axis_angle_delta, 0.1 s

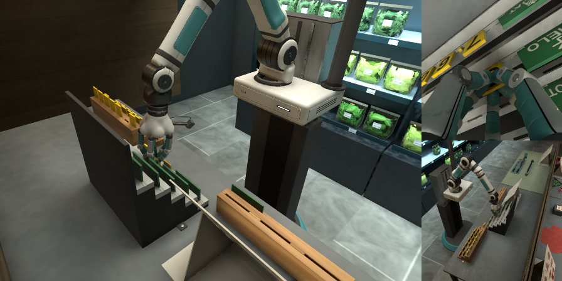R 576 -38 115, 12 0 -99, 99 3 12, 13, tips 0 -10 145, 11 -3 147, 9 15 147, -8 14 147, -11 -3 147. Base. Camera 925 573 627, -58 -61 -55, -74 68 3

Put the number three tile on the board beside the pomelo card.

position: 0.0 0.0 -0.1; gripper: 2.8; thumb: 0.0 -1.6 0.0; index: 1.6 -0.1 0.0; middle: 0.5 0.4 0.0; ring: -0.5 0.4 0.0; little: -1.6 -0.1 0.1
base: 0.0 0.0 0.0
